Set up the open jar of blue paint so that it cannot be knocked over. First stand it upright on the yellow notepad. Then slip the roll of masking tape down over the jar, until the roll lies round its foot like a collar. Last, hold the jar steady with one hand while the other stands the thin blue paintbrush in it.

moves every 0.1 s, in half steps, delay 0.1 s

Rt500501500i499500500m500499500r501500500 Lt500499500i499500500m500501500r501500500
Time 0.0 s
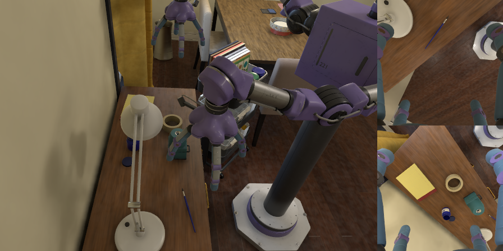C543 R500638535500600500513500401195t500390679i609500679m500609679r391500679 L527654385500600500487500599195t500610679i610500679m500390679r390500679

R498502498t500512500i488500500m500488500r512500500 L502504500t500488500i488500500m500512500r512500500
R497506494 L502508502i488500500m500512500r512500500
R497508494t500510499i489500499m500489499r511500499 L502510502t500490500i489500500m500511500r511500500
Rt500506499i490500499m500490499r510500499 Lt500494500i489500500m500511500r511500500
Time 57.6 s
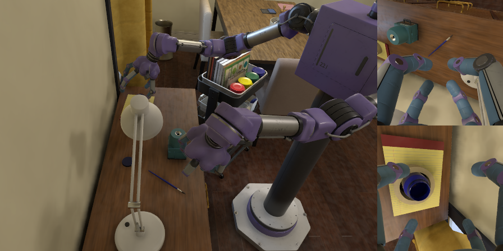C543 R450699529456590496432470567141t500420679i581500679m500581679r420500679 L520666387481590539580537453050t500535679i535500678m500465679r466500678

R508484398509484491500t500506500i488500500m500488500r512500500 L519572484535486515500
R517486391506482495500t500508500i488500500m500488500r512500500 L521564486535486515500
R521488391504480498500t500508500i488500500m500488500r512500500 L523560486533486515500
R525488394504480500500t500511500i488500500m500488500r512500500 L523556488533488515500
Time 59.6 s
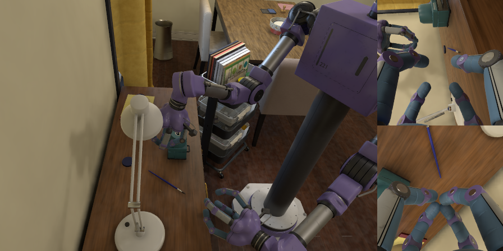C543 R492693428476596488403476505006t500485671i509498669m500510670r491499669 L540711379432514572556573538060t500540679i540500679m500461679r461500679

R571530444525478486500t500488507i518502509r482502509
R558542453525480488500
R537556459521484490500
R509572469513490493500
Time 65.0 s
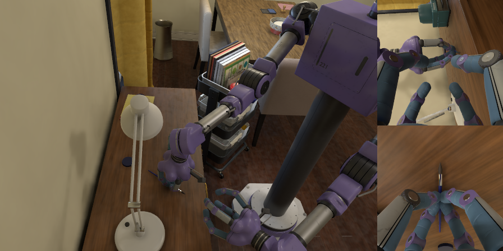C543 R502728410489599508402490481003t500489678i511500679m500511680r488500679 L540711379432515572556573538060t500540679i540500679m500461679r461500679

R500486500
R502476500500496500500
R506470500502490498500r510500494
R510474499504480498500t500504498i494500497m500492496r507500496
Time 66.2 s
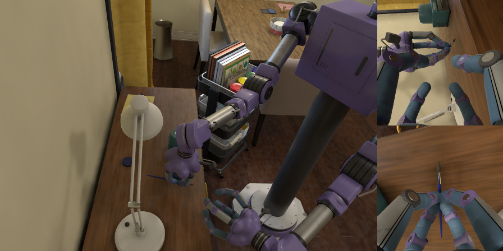C543 R507722410489599508420496441002t500489678i511500679m500511680r488500679 L540711379432515572556573538060t500540679i540500679m500461679r461500679

R510500501500464496500
R506498500500464496500
R506498502498464496500
R506498504498464498500
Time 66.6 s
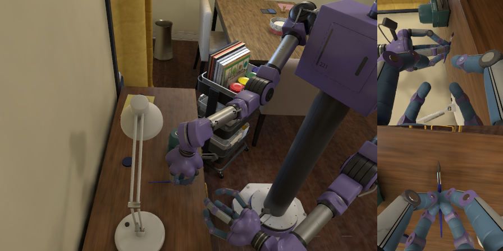C543 R509721410491599505441499419002t500489679i511500679m500511680r489500679 L540711379432515572556573538060t500540679i540500679m500461679r461500679

R504496502498462498500
R504498502496462498500
R502496502496464498500
R502498504496464498500
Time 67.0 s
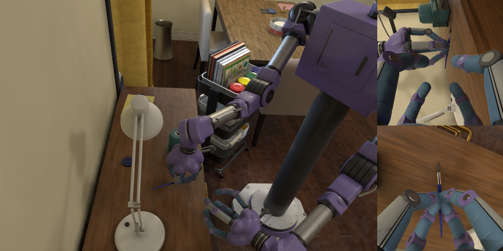C543 R510721411491600502462498407002t500489679i511500679m500511680r489500679 L540711379432515572556573538060t500540679i540500679m500461679r461500679

R500496502496464500500
R500496504494464500500
R500494504494464502500
R500496504494464502500
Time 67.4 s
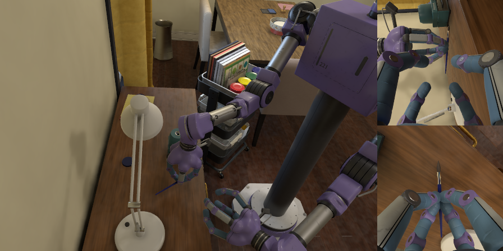C543 R511720411492600496488495401002t500489679i511500679m500511680r489500679 L540711379432515572556573538060t500540679i540500679m500461679r461500679

R500496502494464502500
R500496502494464502500
R500496504494464503500
R500496504494464503500
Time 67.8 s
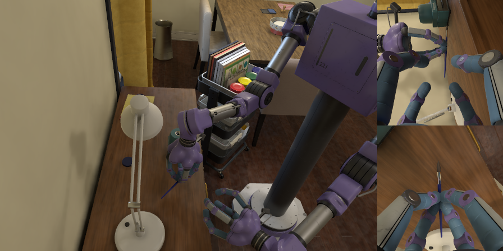C543 R510719412493599489519490402002t500489679i511500679m500511680r489500679 L540711379432515572556573538060t500540679i540500679m500461679r461500679

R498494504494464503500
R498494502494464503500
R498494502494464505500
R498494502494466505500
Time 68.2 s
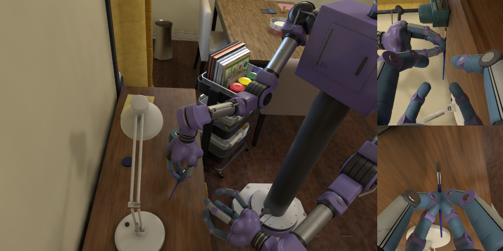C543 R510718412494598483544487411002t500489679i511500679m500511680r489500679 L540711379432515572556573538060t500540679i540500679m500461679r461500679

R498494502494466505500
R498494502493464507500
R500494502493464507500
R500494502493464507500
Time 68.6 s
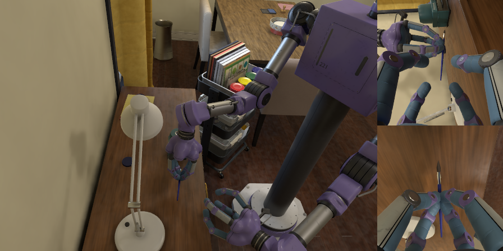C543 R510716412495597477567486427002t500489679i511500679m500511680r489500679 L540711379432515572556573538060t500540679i540500679m500461679r461500679

R500496502493464507500
R500496500493466507500
R500496500493466507500
R498496500495464508500
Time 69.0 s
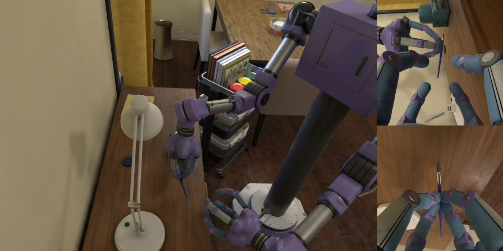C543 R510715412497596471584487447002t500489679i511500679m500511680r489500679 L540711379432515572556573538060t500540679i540500679m500461679r461500679

R500496500495464508500
R500496500493466509500
R502498500493466509500
R502500500495464510500
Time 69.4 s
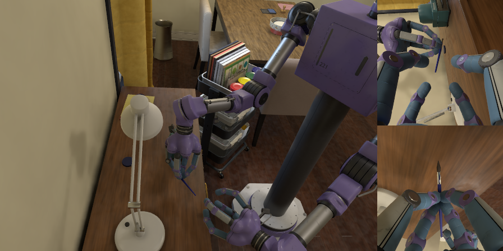C543 R510714412499594466595491472002t500489679i511500679m500511680r489500679 L540711379432515572556573538060t500540679i540500679m500461679r461500679

R502500498495464508500
R500500500496472506500
hold
R500500500500498502500
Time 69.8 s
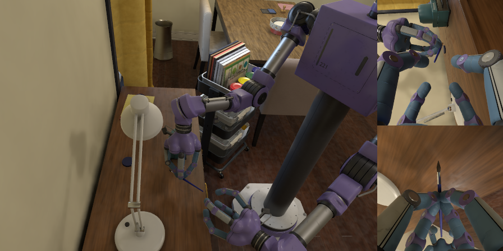C543 R510714412502593463600496496002t500489679i511500679m500511680r489500679 L540711379432515572556573538060t500540679i540500679m500461679r461500679

Rt500504498i493500497m500492496r508500496
hold
L498498504498500500500t500495500i496500500m500505500r505500500
Rm500492495 L484490525490496497500
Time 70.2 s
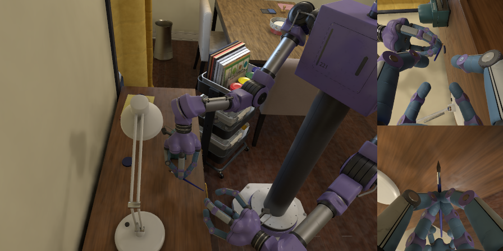C543 R510714412502593463600497497002t500489679i511500679m500511680r489500679 L540711379432515572556573538060t500540679i540500679m500461679r461500679

L468482548483494493500t500495500i496500500m500505500
L459486557484494495500t500495500i495500500m500506500r505500500
L458496551490496497500t500495500m500506500r505500500
L463508541t500495500i495500500m500506500r505500500
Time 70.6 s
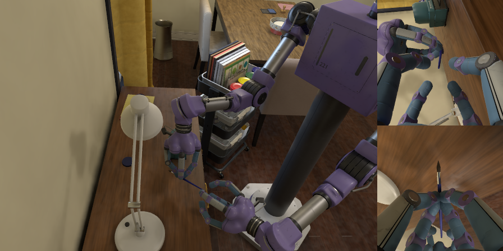C543 R510714412502593463600497497002t500489679i511499679m500511680r489500680 L534709387431524568558575533048t500534679i535500679m500466679r466500679

Ri493501496 L467510531t500495500i495500500m500506500r505500500
L481508516t500495500i495500500m500506500r505500500
Lt500495500i495500500m500506500r505500500
Lt500495500i495500500m500506499r505500500
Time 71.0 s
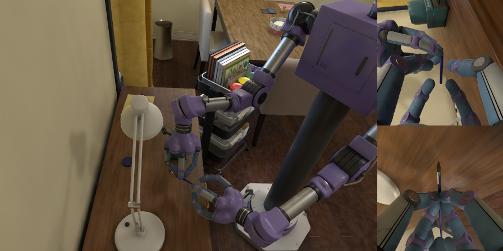C543 R510714412502593463600497497002t500489679i511499679m500511679r489500680 L527711394430525567558575532034t500527679i530500679m500473679r472500679

L502500500t500495500i495500500m500506499r505500500
Lt500495500i495500500m500506500r505500500
L500500500t500495500i495500500m500505500r506500500
Lt500495500i495500500m500505500r506500500
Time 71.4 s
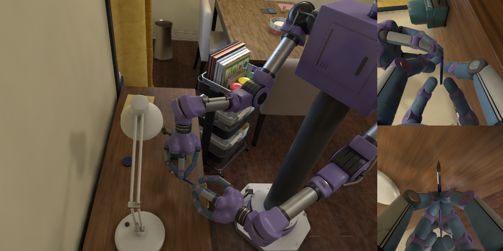C543 R510714412502593463600497497002t500489679i511499679m500511679r489500680 L528711394430525567558575532021t500521679i524500679m500480679r478500679

Lt500495500i495500500m500506500r506500500
Lt500495500i494500500m500505500r506500500
Lt500495500i494500500m500506500r506500500
Lt500494499i494500499m500506499r506500499
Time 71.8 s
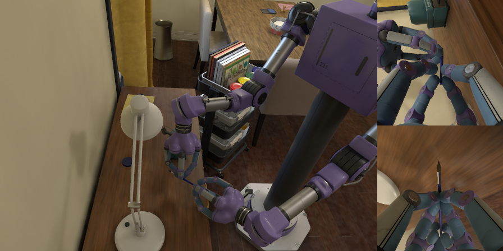C543 R510714412502593463600497497002t500489679i511500679m500511679r488500680 L527711394430525567558575532009t500515679i518500679m500486679r484500680

Lt500500499i494500499m500506499r507500499
Li494500500m500502499r503500499
Li494500500r502500499
Lt500496499i496500498m500505497r506500497
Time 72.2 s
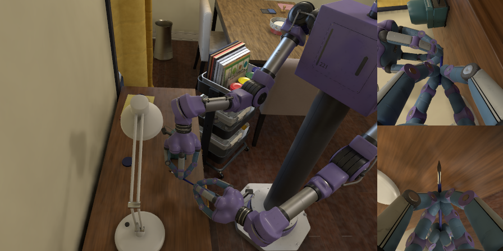C543 R510714412502593463600497497002t500489679i511500679m500511679r489500680 L527711394430525567558575532005t500514679i513500680m500489680r488500680

Lt500492496i491500493m500512493r512500493
Lt500490495i489501491m500514492r515500491
Rt500499499i498500497m500497497r503500497 Lm499513493r514500492
R498502502t500481502i517500501m500516501r484500501 Lt500492496i489501494
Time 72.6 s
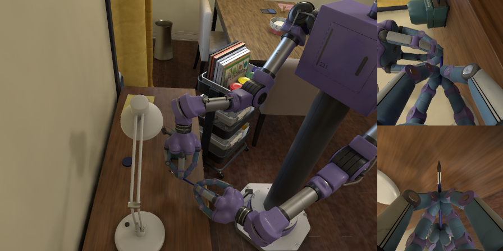C543 R510714412502593463600497497002t500489679i511500679m500511679r489500680 L527711394430525567558575532002t500513679i511499679m501491679r489500679

R495494508t500461502i538500501m500538501r462500501 Li490501494
R493476515t500464500i542500500m500542500r458500500 Lr513501493
R486454521498502502500t500473498i532500499m500533499r468500499
R476436520494506503500m500517499
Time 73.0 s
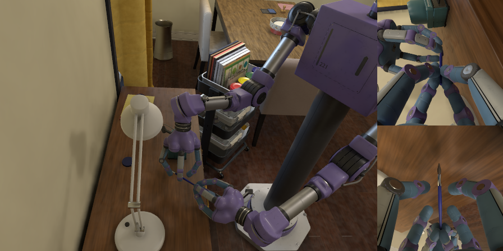C543 R509712413501593463600497497064t500456680i541500680m500540680r460500680 L527711394430525567558575532002t500513679i511499678m501491679r490499679

R462428523491510507500 L498494502494504498500
R447428530489518511500t500498500 L492482501483510491500
R440440543489522511500 L486470501473516488500t500490494i490502494
R439458561491524511500 L486466499471518486500m498512493r513502492
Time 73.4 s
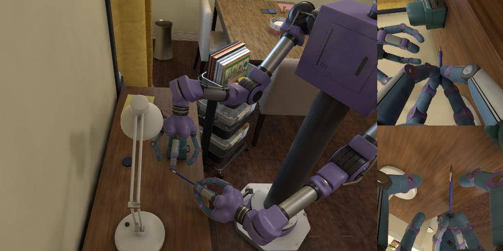C543 R502698418493590458599502489093t500444679i557500678m500556679r444500679 L527709394433530568561575526002t500513679i511499678m501492679r490500679

R442476575495524510500 L486462497471518486500
R445490584497524508500 L484458497471518486500t500489494i488503493m498514492r515502491
R449498588500522506500 L484454495471518486500t500488493i487503492m498515490r516502490
R454504593503520506500 L484448495471518486500i486503492m498516490r517502490
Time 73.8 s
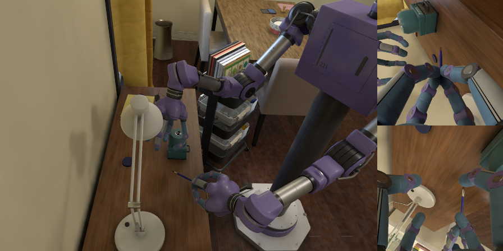C543 R490691431481588456596508474093t500444679i557500678m500557679r443500679 L525703393444548568569572505002t500513679i511499678m501492679r490500679

R458506593505520506500 L485442493469516485500
R460508595506520504500 L485438493469516485500
R464508595506518504500 L486432495469516485500
R468510596508518505500 L486426495469516485500
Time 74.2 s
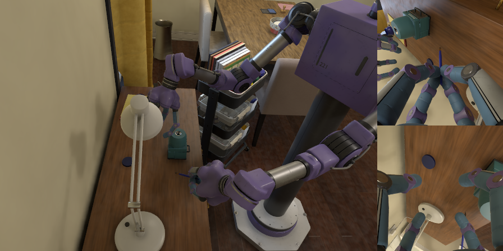C543 R479692453470588463590513458093t500444679i557500678m500557679r443500679 L522691392460570560575562478001t500513679i511500678m501492678r490500679

R470510596508518505500 L486422497469516485500
R472510598508518503500 L486418497469514485500
R474510600510516503500 L488412501469514485500
R478508599510516505500 L492408503469514487500
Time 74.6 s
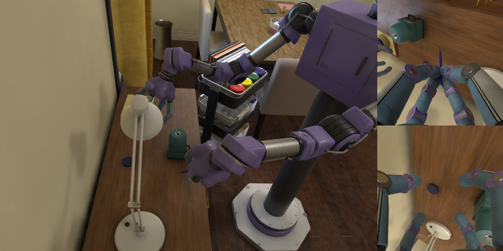C543 R472694474463588472583518447093t500444679i557500678m500557679r443500679 L519675390474585546577547457001t500513679i511500678m501492678r490500679

R480508599510516505500 L494410505471514488500
R482506601510518505500 L495418510473512488500t500489494i489503494m497512493r515502491
R482504599510518503500 L497440508481508490500t500490494i491503495m497511494r513502492
R484504599512518503500 L500472504490502495500t500490495m497510495r513502493
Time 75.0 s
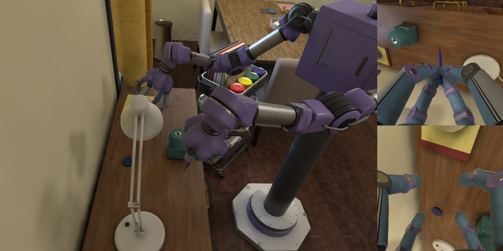C543 R468696496457589483575525439093t500444679i557500678m500557679r443500679 L518657390486595529576529442001t500513679i511500678m501492678r490500679

R484504599512518505500 Li491503495
R486506599509518507500 Lt500490494
R486514591507518507500
R488526571506516504500
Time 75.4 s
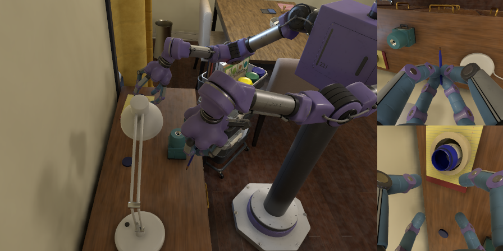C543 R464697517452588496566532432093t500444679i557500678m500557679r443500679 L518653391488596525576525440002t500513679i511500678m500492679r489500680

R492526544504512502500
R498514520
R500502504500502502500
hold
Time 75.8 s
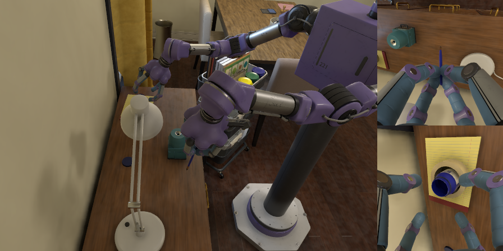C543 R462701528450587502559535427093t500444679i557500678m500557679r443500679 L518653391488596525576525440002t500513679i511500678m500492679r490500680

Lt500489494i492503495r513503492
R500504500
R498522500
R498540500
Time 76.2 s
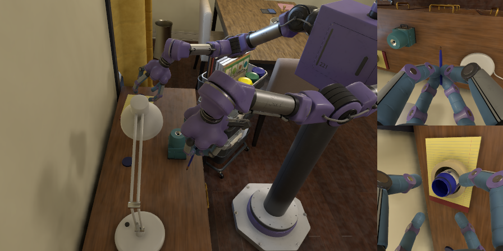C543 R462701528450586502558535427093t500444679i557500678m500557679r443500679 L518653391488596525576525440002t500513679i511500678m500492679r490500679

R498544500
R498536500
R498526500
R500522502
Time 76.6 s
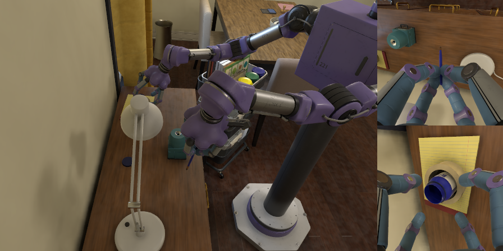C543 R462709528450587502558535427093t500444679i557500678m500557679r443500679 L518653391488596525576525440002t500513679i511500678m500492679r490500679

R502520500 Li492504496m498509494
R500518500
R500518500
R500516500
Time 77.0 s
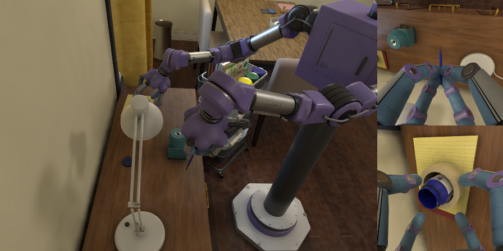C543 R462714528450587502558535427093t500444679i557500678m500557679r443500679 L518653391488596525576525440002t500513679i512501678m500492679r490500679

R500512500
hold
hold
hold
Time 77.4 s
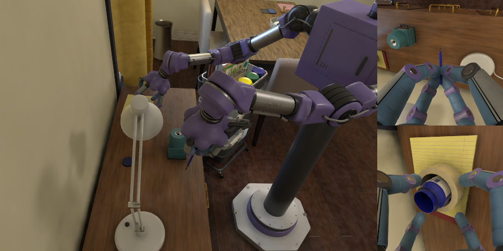C543 R462716528450587502558535427093t500444679i557500678m500557679r443500679 L518653391488596525576525440002t500513679i512501678m500492678r490500679

Rt500514500r508500501
hold
Rt500514500r508500501
Rr510500500
Rt500508500r510500499
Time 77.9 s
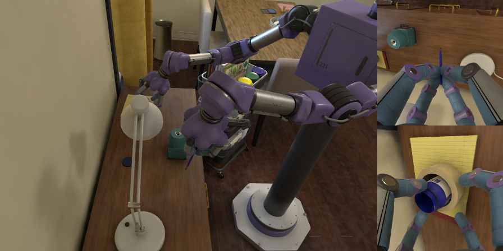C543 R462716528450586502558535427080t500457679i557500678m500557679r450500680 L518653391488596525576525440002t500513679i512501678m500492678r490500679

Rt500508499
Rt500507499r506500499
Rr508499498
Rt500502498r511497497
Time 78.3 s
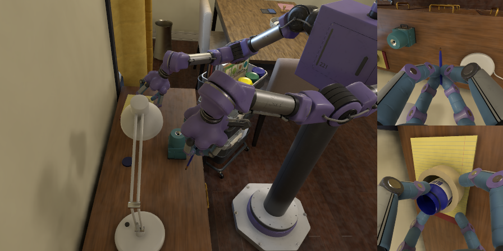C543 R462716528450586502558536427074t500463679i557500678m500557679r457501680 L518653391488596525576525440002t500513679i512501678m500492678r490500679

Rt500499498r513495496 Lm498508496r512504493
Rt500497498r514494495
Rt500496498r513493495
hold
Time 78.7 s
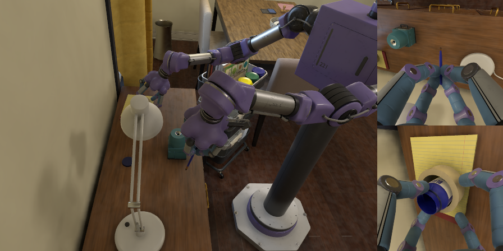C543 R462716528450586502558535427078t500459679i557500678m500557679r462501679 L518653391488596525576525440002t500513679i512501678m500492679r490500679

hold
R500488500
R500478500
R500470500
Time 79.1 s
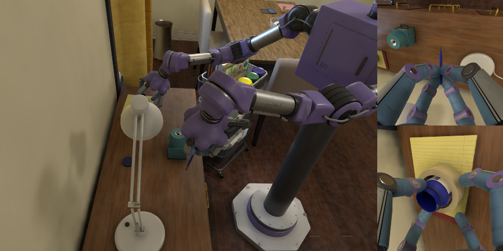C543 R462716528450587502558535427083t500454678i557500678m500557679r466499677 L518653391488596525576525440002t500513679i512501678m500492679r490500679

R500468500
R500462500
R502456494500498500500
R512456475500488500500
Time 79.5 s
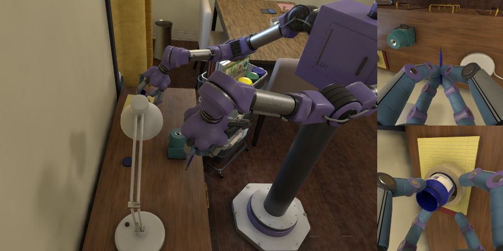C543 R462709528450586502558535427084t500453678i557500678m500557679r467499677 L518653391488596525576525440002t500513679i512501678m500492679r490500679

R524458450500476498500
R533468435500468498500
R536476425500464500500
R539482421500464500500
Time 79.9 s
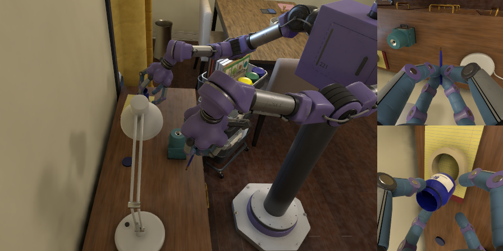C543 R465701521450587496567535434084t500453678i557500678m500557679r467499677 L518653391488596525576525440002t500513679i512501678m500492679r490500679

R537482417500464500500
R535482415500464500500
R533480412498464500500
R531478410498464500500
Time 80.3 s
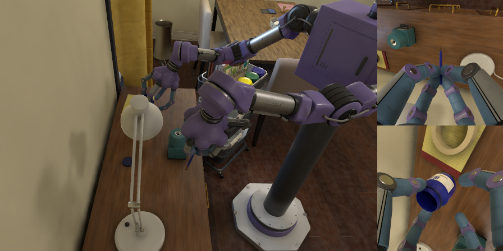C543 R474697501453587482583536457084t500453678i557500678m500557679r467499677 L518653391488596525576525440002t500513679i512501678m500492679r490500679

R527474410500464500500
R525470410500464500500
R523466410498466500500
R521466411498466500500
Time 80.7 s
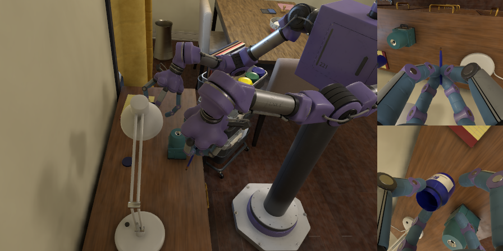C543 R481691482460587470591536480084t500453678i557500678m500557679r467499677 L518653391488596525576525440002t500513679i512501678m500492679r490500679

R523466412500464500500
R523470414500464500500
R527474414500464500500
R529484414500464500500
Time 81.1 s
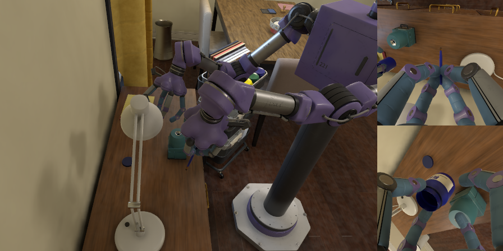C543 R486684463469587461593535505084t500453678i557500678m500557679r467499677 L518653391488596525576525440002t500513679i512501678m500492679r490500679

R531494412498464500500
R535510413498464500500
R537524415500466500500
R541536419500470500500
